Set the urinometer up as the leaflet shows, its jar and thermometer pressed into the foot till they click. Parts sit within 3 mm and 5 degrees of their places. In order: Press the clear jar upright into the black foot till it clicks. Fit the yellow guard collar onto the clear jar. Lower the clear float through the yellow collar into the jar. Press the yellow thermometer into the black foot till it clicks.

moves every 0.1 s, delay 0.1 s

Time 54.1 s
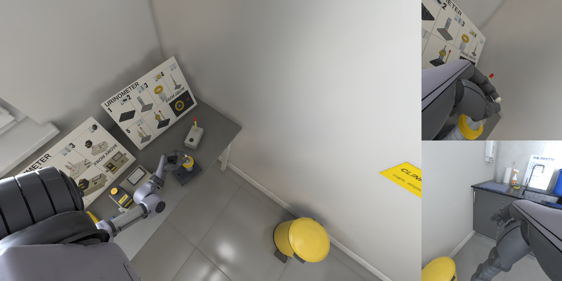C564 R575677176540584536585481450096t515488623i526605624m505606625r484606622l460602603e471628123 L471697323592510537536509407003t515463624i521445625m505446625r488457556l472459550e403642233 E549564

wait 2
Lt500494498i500504499m500504499
Lt501500500i500501500m500501500
Lt500501500i500499500m500499500
hold
Lt499500500i500499500m500499500
Lt499501500i500498500m500498500
Lt499505500i500495500m500495500
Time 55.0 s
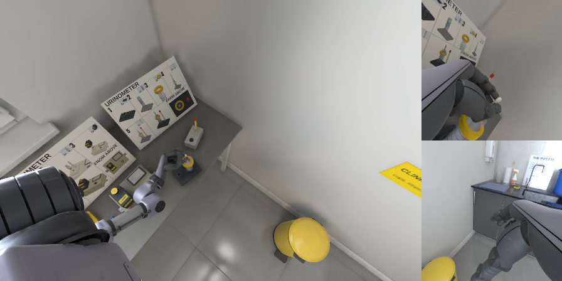C564 R575677175540584536585481450096t515488623i526605624m505606625r484606622l460602603e471628123 L471697323592510537536509407007t516466625i521443626m505445626r488457556l472459550e402642233 E549564

Lt500508500i501492500m500490500r500502504l500501504
Lt500510500i501490500m500488500r500503506l501503505
Lt500511500i501489500m500488500r500502507l501502506
Lt500510500i501489500m500489500r500501506l500501505
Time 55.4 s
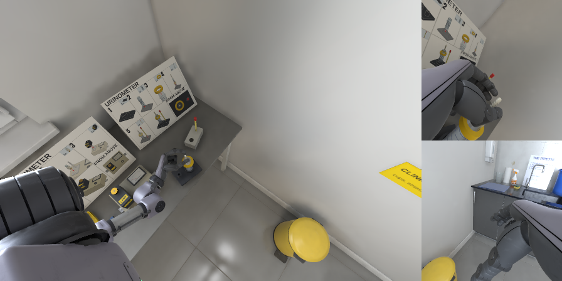C564 R575677175540584536585481450096t515488623i526605624m505606625r484606622l460602603e471628123 L471697323592510537536509407026t515474625i522434626m505433626r489460560l473462555e402642233 E549564

Lt500506500r500500504l500500504
hold
Lr500500501
Lr500500501
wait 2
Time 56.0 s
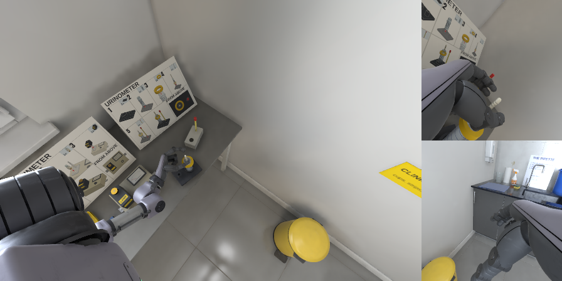C564 R575677175540584536585481450096t515488623i526605624m505606625r484606622l460602603e471628123 L471697323592510537536509407042t515482625i523425626m505424626r489460566l473462559e402642233 E549564

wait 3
L499499499
L498497499
L493492497
L487485495
L486479496501503501500
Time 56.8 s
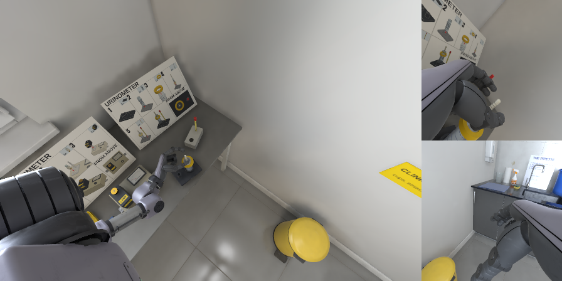C564 R575676175540584536585481450096t515488623i526605624m505606625r484606622l460602603e471628123 L470695322592510537537509407042t515482625i523425626m505424626r489460566l473462559e400641233 E549564

L492475499501507503500
L503478504501512506500
L514485509501515508500
L520493513500516510500
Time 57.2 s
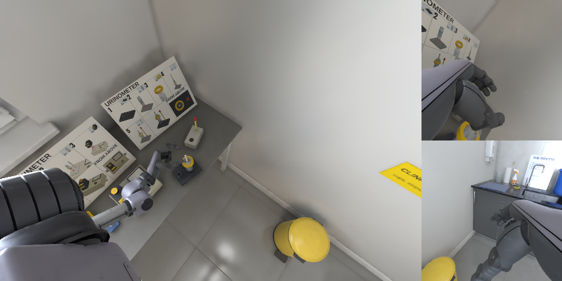C564 R575677175540585536585481450096t515488623i526605624m505606625r484606622l460602603e471628123 L467686321595515528527511404042t515482625i523425626m505424626r489460566l473462559e389634235 E549564

L523497516499516511500
L523500517498515512500
L524502519498514513500
L523503519498513514500
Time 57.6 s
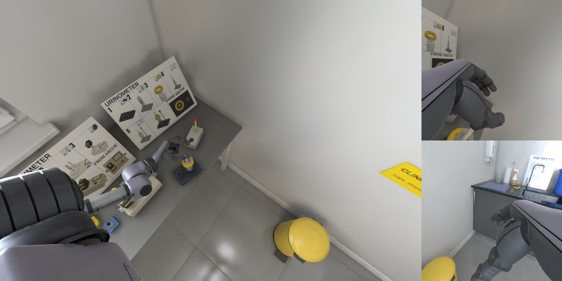C564 R575677175540585536585481450096t515488623i526605624m505606625r484606622l460602603e471628123 L476685326595529506503512401042t515482625i523425626m505424626r489460566l473462559e385633248 E549564

L522504520497512515500
L520504521496511516500
L519504522496509516500
L517501522497508517500
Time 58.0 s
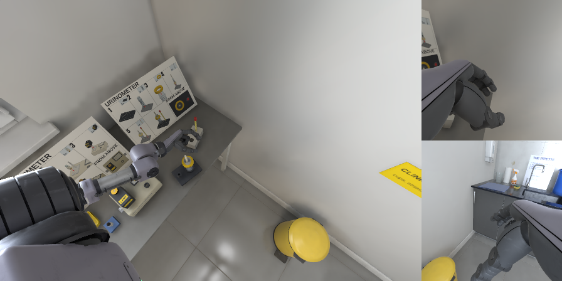C564 R575677175540584536585481450096t515488623i526605624m505606625r484606622l460602603e471628123 L485687334587549488483506402042t515482625i523425626m505424626r489460566l473462559e388634261 E549564

L514499522497507518500
L511497522497506518500
L509494523498504519500
L505492522499501520500
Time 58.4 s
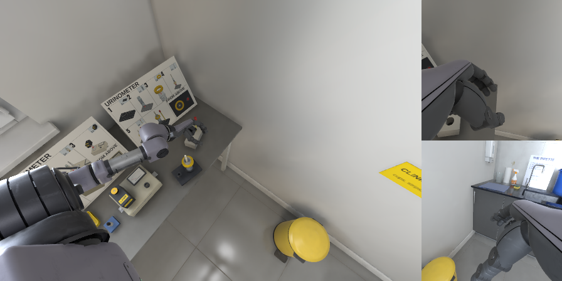C564 R575677175540584536585481450096t515488623i526605624m505606625r484606622l460602603e471628123 L491688343570568477472496404042t515482625i523425626m505424626r489460566l473462559e394636274 E549564

L500490523500499520500
L495489524502496519500
L492487525503494518500
L490487523504492517500
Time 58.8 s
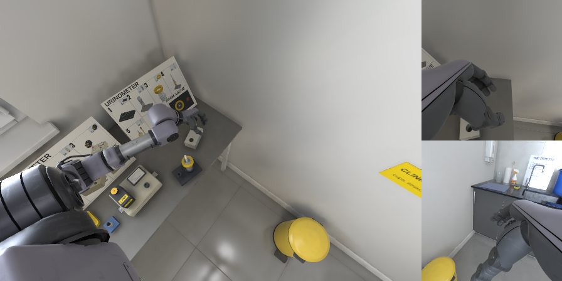C564 R575677176540584536585481450096t515488623i526605624m505606625r484606622l460602603e471628123 L490684353549584477476488404042t515482625i523425626m505424626r489460566l473462559e401637282 E549564

L487486523505490516500
L485486522506488515500
L484487520506487514500
L485492519506487512500
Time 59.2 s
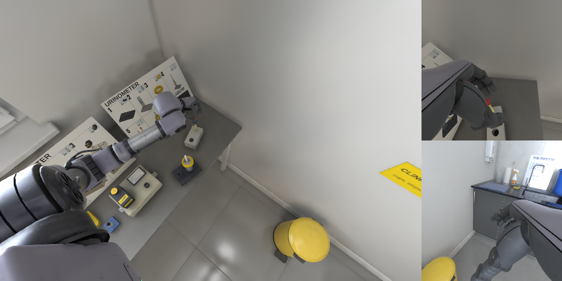C564 R575677175540584536585481450096t515488623i526605624m505606625r484606622l460602603e471628123 L484679363530595489492491401042t515482625i523425626m505424626r489460566l473462559e408639286 E549564

L486500517507488510500
L490509511505491508500
L496516505503495504500
L500516501
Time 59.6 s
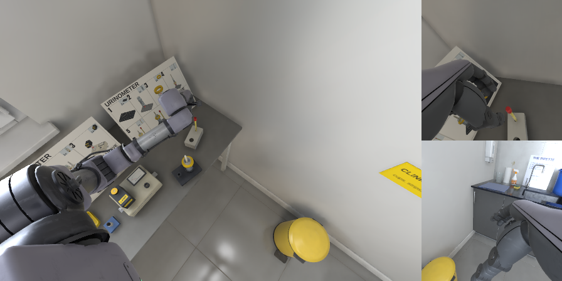C564 R575677175540584536585481450096t515488623i526605624m505606625r484606622l460602603e471628123 L478678371517599501510499400042t515482625i523425626m505424626r489460566l473462559e416642286 E549564

L501509500
hold
hold
hold
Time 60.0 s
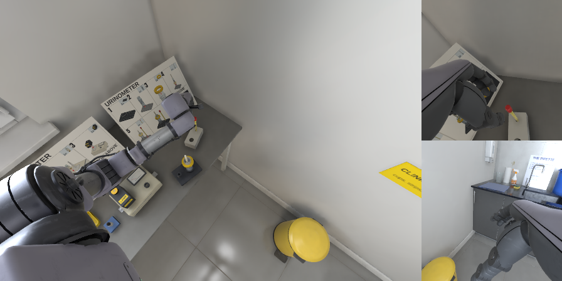C564 R575677175540584536585481450096t515488623i526605624m505606625r484606622l460602603e471628123 L478682371516599502511500401042t515482625i523425626m505424626r489460566l473462559e418643284 E549564

L503512500t500496500i500504500m500504500
L505524502500500501500t500494500i499506500m500506500
L506530502t500494500i499506500m500506500
L506529503t500495500i499506500m500506500
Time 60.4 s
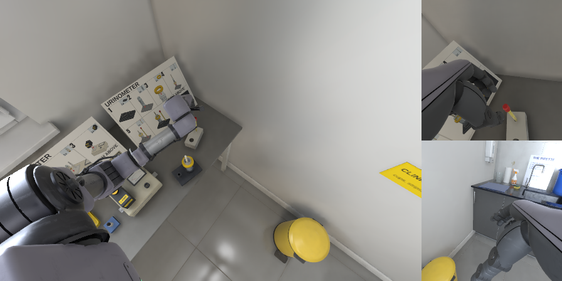C564 R575677175540585536585481450096t515488623i526605624m505606625r484606622l460602603e471628123 L479687372515599502511500401036t515479625i523428626m505428626r489460566l473462559e421645283 E549564

L504525502500500500500t500495500i499506500m500506500
L503520500t500495500i499506500m500506500
L501511500t500495500i499507500m500506500
Lt500495500i499507500m500506500
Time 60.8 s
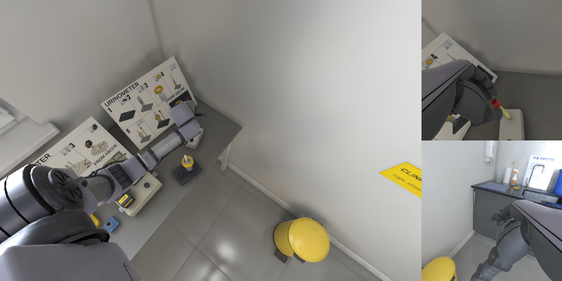C564 R575677175540584536585481450096t515488623i526605624m505606625r484606622l460602603e471628123 L481697372515599502511500401022t515473625i522435626m505435626r489460566l473462559e427647281 E549564

Lt500495499i499507499m500506499
Lt500494499i499507499m500506499
Lt500495500i499506500m500506500
Lt500501500i500503500m500501500
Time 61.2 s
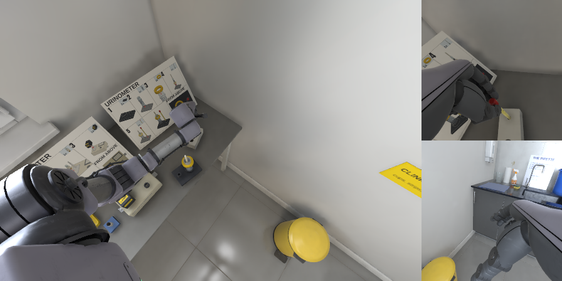C564 R575677175540584536585481450096t515488623i526605624m505606625r484606622l460602603e471628123 L481699372515599502511500401009t515467624i521444625m505442625r489460566l473462559e427647281 E549564

Lt501490496i500505497m500504497r500500499l500500499
Lt502477491i499509495m500509494r500500497l500500497
Lt504469486i499513493m500513492
Lt504472487i499513494m500513493r500500497
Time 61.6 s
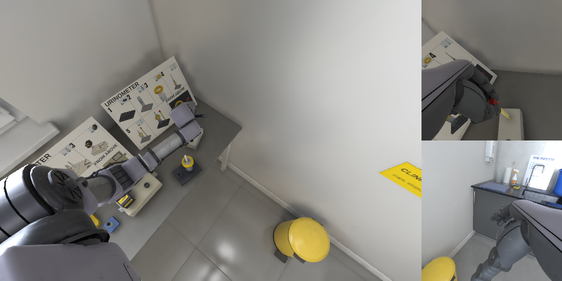C564 R575677175540585536585481450096t515488623i526605624m505606625r484606622l460602603e471628123 L481698372515599502511500401005t515466624i521446625m505444625r489460565l473462558e427647281 E549564

Lt504472488i499514494r500500497l500500498
Lm500514493l500500498
Lr500500497l500500498
Ll500499498
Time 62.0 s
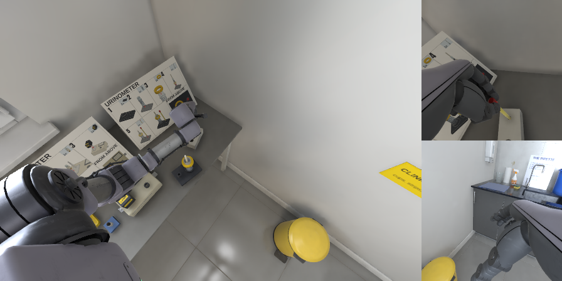C564 R575677175540584536585481450096t515488623i526605624m505606625r484606622l460602603e471628123 L481698372515599502511500401004t515464623i521446625m505444625r489460561l473462555e427647281 E549564

Lr500499497l500499498
hold
L500498500r500499498l500499498
L500487500
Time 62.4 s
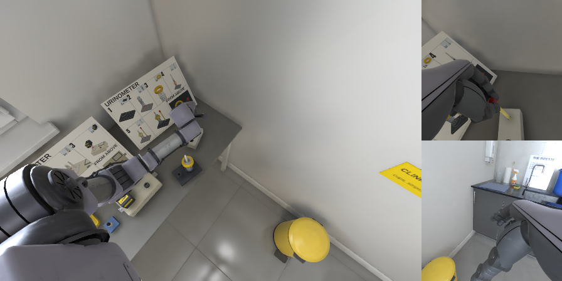C564 R575677175540584536585481450096t515488623i526605624m505606625r484606622l460602603e471628123 L481698372515599502511500401004t515464623i521446625m505444625r488459558l473461553e427647281 E549564

L500475499r500499498
L499467496
L496466490500498500500
L490474475500496499500
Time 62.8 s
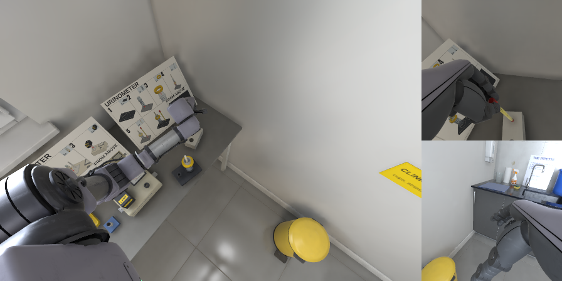C564 R575677175540584536585481450096t515488623i526605624m505606625r484606622l460602603e471628123 L481688371515599502512501401004t515464623i521446625m505444625r488458556l472460551e424646282 E549564

L485484460501495498500
L481493452501495498500
L481497451500494498500
L479500452500494499500
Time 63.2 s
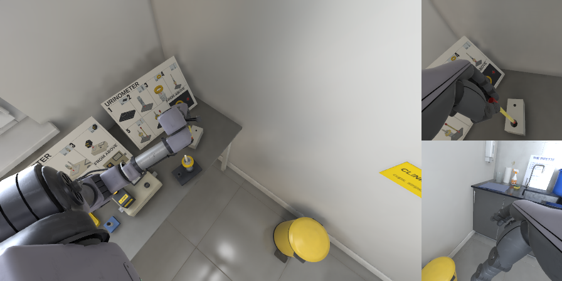C564 R575677175540585536585481450096t515488623i526605624m505606625r484606622l460602603e471628123 L474681355517598505519502402004t515464623i521446625m505444625r488458556l472460551e413645274 E549564

L476502454499494501500
L475502454499494501500
L477501454500494501500
L482500451500494501500
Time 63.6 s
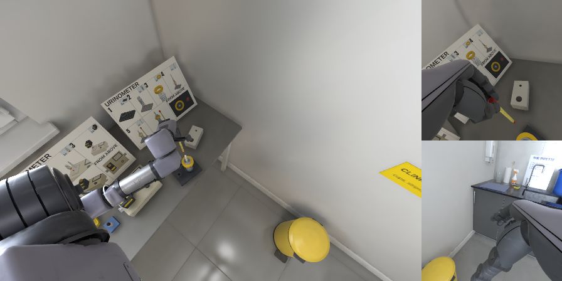C564 R575677176540585536585481450096t515488623i526605624m505606625r484606622l460602603e471628123 L465681336517598507528502404004t515464623i521446625m505444625r488458556l472460551e403644256 E549564

L489498451500494500500
L498501456499495499500
L504506465499496499500
L505511479
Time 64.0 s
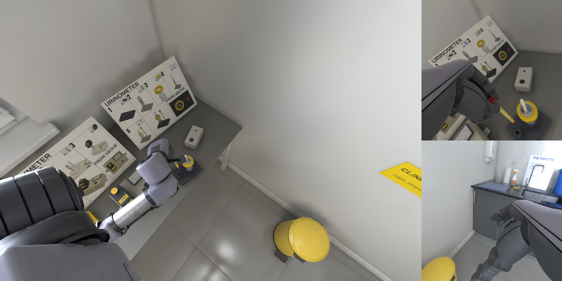C564 R575677175540585536585481450096t515488623i526605624m505606625r484606622l460602603e471628123 L461682316516598508535501406004t515464623i521446625m505444625r488458556l472460551e406643231 E549564

L503514492
L500511500
hold
hold
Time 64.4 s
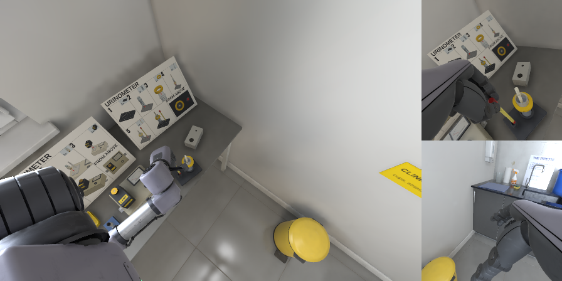C564 R575677175540584536585481450096t515488623i526605624m505606625r484606622l460602603e471628123 L462686313516598508536501407004t515464623i521446625m505444625r488458556l472460551e411643222 E549564

hold
L499500500
L497501500
L496503501
L496504501
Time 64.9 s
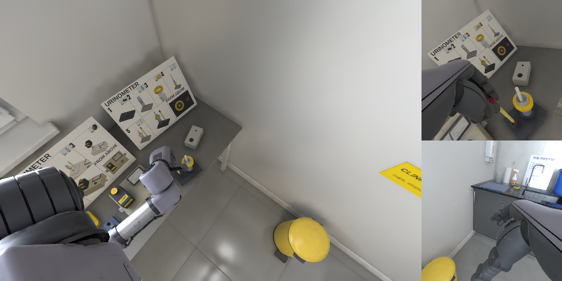C564 R575677175540584536585481450096t515488623i526605624m505606625r484606622l460602603e471628123 L462686313516598508536501407004t515464623i521446625m505444625r488458556l472460551e410642223 E549564

L498504500
L499505500
L500505500
L500504500
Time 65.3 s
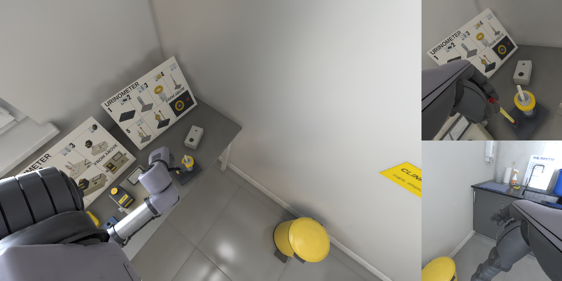C564 R575677175540585536585481450096t515488623i526605624m505606625r484606622l460602603e471628123 L461688313516598508536501407004t515464623i521446625m505444625r488458556l472460551e409642223 E549564

L500504500
L501504500
L501503500
hold
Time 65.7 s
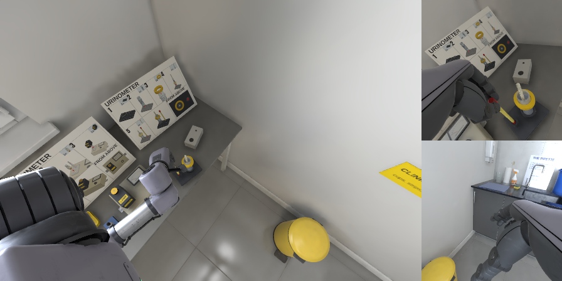C564 R575677175540585536585481450096t515488623i526605624m505606625r484606622l460602603e471628123 L460690313516598508536501407004t515464623i521446625m505444625r488458556l472460551e409642224 E549564

hold
hold
L500501500t505465481i498520490m500519489r500499500
L502503500500500501500t505463480i498521490m500520489
L503504500500500502500t506462479i498522489m500521488
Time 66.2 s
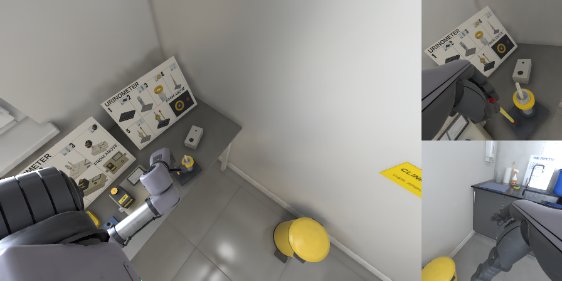C564 R575677175540584536585481450096t515488623i526605624m505606625r484606622l460602603e471628123 L461691313516598508536501407003t515464623i521446625m505444625r488457555l472460551e409642223 E549564

L503505499500500502500l500499499
L502505499501500502500
L502505499
L503505500500500501500
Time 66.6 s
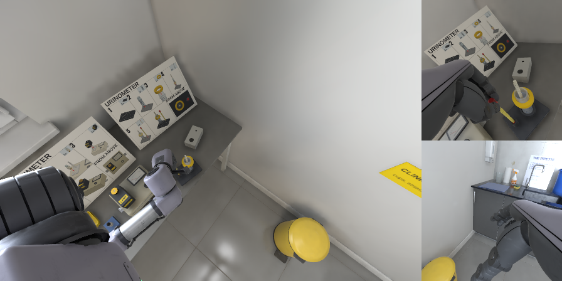C564 R575677175540585536585481450096t515488623i526605624m505606625r484606622l460602603e471628123 L462693313513599508536503407003t515464623i521447625m505445625r488457556l472459551e412643222 E549564

L502505500
L500506500
L499506500
L500505500
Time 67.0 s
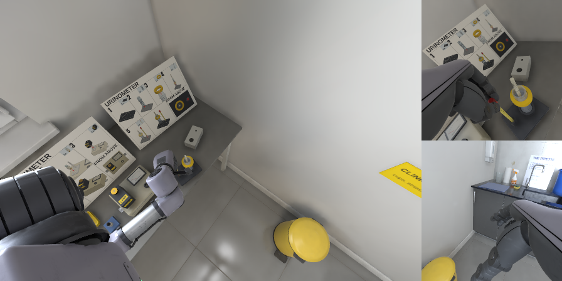C564 R575677175540584536585481450096t515488623i526605624m505606625r484606622l460602603e471628123 L462695313513599508536503407003t515464623i521447625m505445625r488457556l472459550e413643222 E549564

L501504500
L500505500
L499505500
L499506499
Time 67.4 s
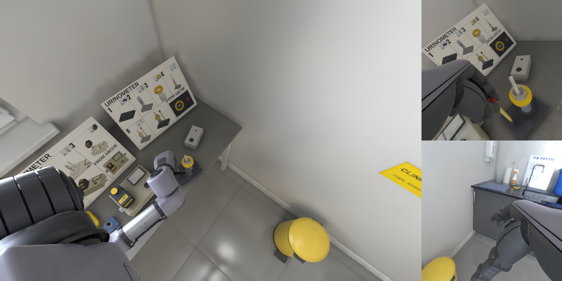C564 R575677176540584536585481450096t515488623i526605624m505606625r484606622l460602603e471628123 L462696313513599509536503407003t515464623i521447625m505445625r488457556l472459550e413643223 E549564

L500507498
L500508498
L499509498
L499510498
L500511497t506461478
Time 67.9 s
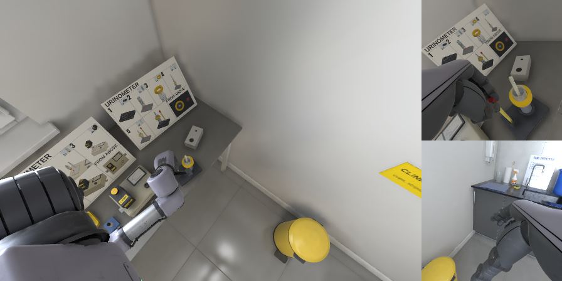C564 R575677176540584536585481450096t515488623i526605624m505606625r484606622l460602603e471628123 L462697313513599509536504407003t515464623i521447625m505445624r488457556l472459550e413643223 E549564

L500513497
L500500499500500500500
L500500498
L500501499500500500500
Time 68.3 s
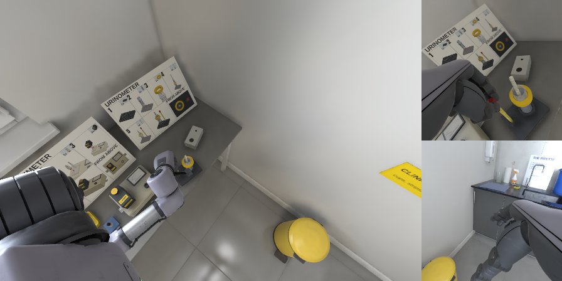C564 R575677175540585536585481450096t515488623i526605624m505606625r484606622l460602603e471628123 L462697313513599509536504407003t515463623i521447625m505444625r488457556l472459550e413643223 E549564

hold
hold
hold
L500500499499499500500
hold
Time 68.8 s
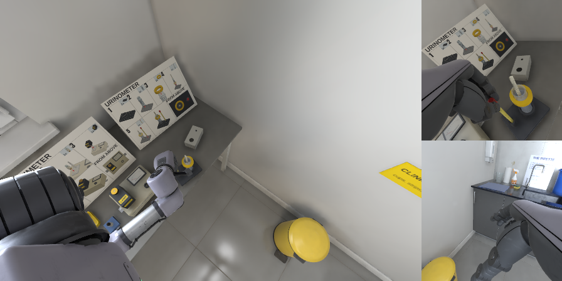C564 R575676175540584536585481450096t515488623i526605624m505606625r484606622l460602603e471628123 L462696313512599509536504407003t515463623i521447625m505444625r488457556l472459550e413643223 E549564

L501499499
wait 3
L501500499t503479492i499511496m500511495
L501501499t501500500i500501500m500501500
L501500499t500501500i500499500m500499500
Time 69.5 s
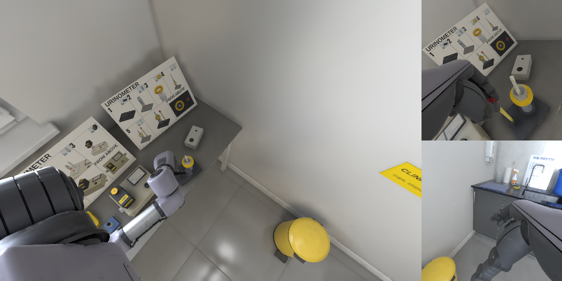C564 R575677176540584536585481450096t515488623i526605624m505606625r484606622l460602603e471628123 L462696313512599509537503407004t515464623i521446625m505444625r488457556l472459550e413643222 E549564

hold
L501499499t500500499i500500499m500500499
Lt500501499i500500499m500500499
L500497500t500505500i500496499m500496499
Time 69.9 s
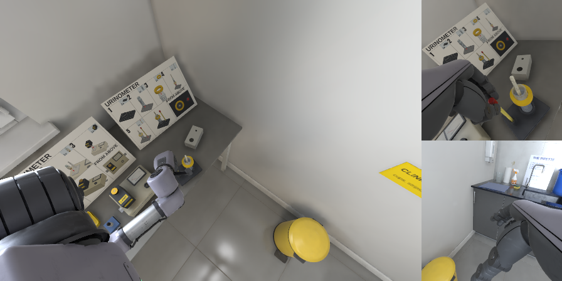C564 R575677175540585536585481450096t515488623i526605624m505606625r484606622l460602603e471628123 L462696313512599508537503407008t515466623i521443625m505441625r488457556l472459550e413643222 E549564

L500494500t500508501i501490500m500492500r500502505l500502504
L499483499t500510501i501485500m500488499r500501505l501503505
L498471498t500511501i501487500m500488500r500501505l501502506
L497462498t500511500i501489500m500490500r500501505l500501505
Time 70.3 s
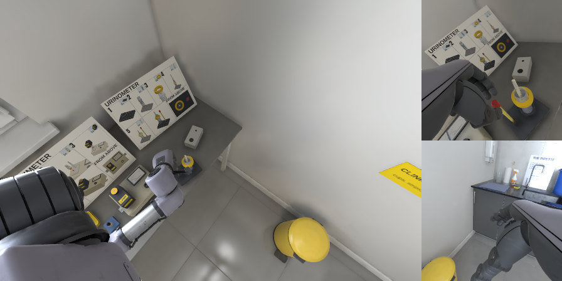C564 R575676175540584536585481450096t515488623i526605624m505606625r484606622l460602603e471628123 L462691312512599508537503407028t515474624i522431625m505431625r488458560l473462555e413643222 E549564

L497459498t500510501i501491501m500491501r500501505
L497458498t500506500r500501504l500500502
L498461498i500497500l500500501
L498469499t500501500
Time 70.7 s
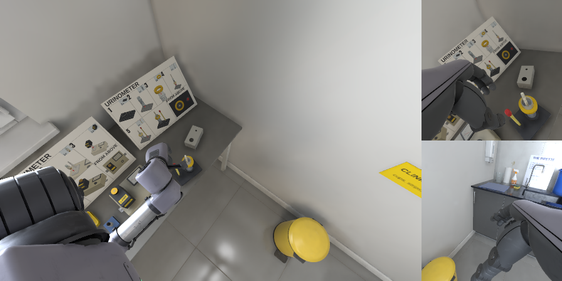C564 R575677175540584536585481450096t515488623i526605624m505606625r484606622l460602603e471628123 L461674312513599508537503407049t515485624i523421626m505421625r489459565l473462559e415643220 E549564

L499479499
L499489500
hold
hold
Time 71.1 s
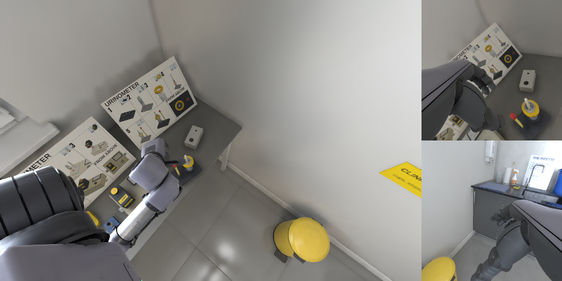C564 R575677175540584536585481450096t515488623i526605624m505606625r484606622l460602603e471628123 L460666311512599508537503407050t515486625i523421625m505420625r489460566l473462559e417644221 E549564

hold
hold
hold
hold
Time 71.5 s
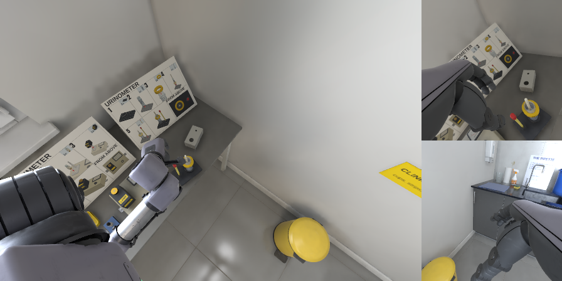C564 R575677175540584536585481450096t515488623i526605624m505606625r484606622l460602603e471628123 L460666311512599508537503407050t515486625i523421625m505420625r489460566l473462559e417644221 E549564

hold
hold
hold
hold
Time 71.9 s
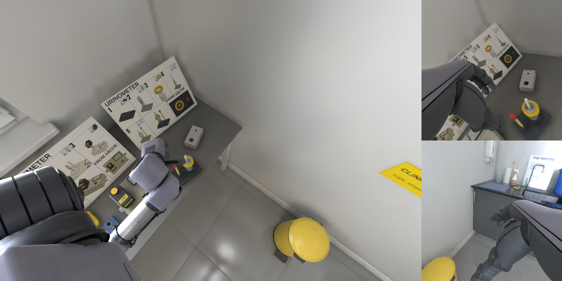C564 R575677175540584536585481450096t515488623i526605624m505606625r484606622l460602603e471628123 L460666311512599508537503407050t515486625i523421625m505420625r489460566l473462559e417644221 E549564

done
